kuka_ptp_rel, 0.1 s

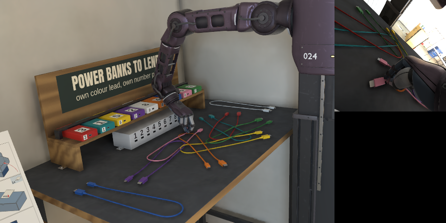R joints 6 95 -100 71 7 62 -3, 43 -507 852, 0 0 -100, 9 100 0, 0, tips 10 40 102, 20 43 106, 5 55 104, -8 33 49, -18 34 44. Torso joints 746. Base. Camera 1119 243 1322, -76 -59 -29, -59 80 -9

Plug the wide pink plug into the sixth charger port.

PTP_REL {A1 -0.07, A2 0.26, A3 -0.11, A4 0.71, A5 0.15, A6 -0.42, A7 -0.27}
